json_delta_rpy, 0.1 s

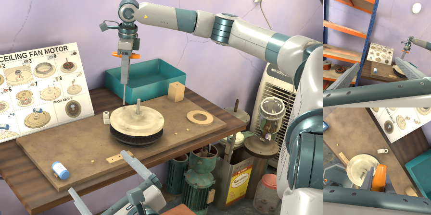R 709 -450 219, 0 0 -100, 25 -97 0, 23. L 502 202 307, 77 -63 -8, -55 -72 43, 128. Base. Camera 190 914 920, 23 -85 -48, -95 -31 10

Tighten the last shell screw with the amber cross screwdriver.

{"right": {"position": {"x": -0.2, "y": 0.9, "z": 0.2}, "rotation": {"roll": -0.3, "pitch": 0.1, "yaw": 12.3}, "grip": 0.08}}
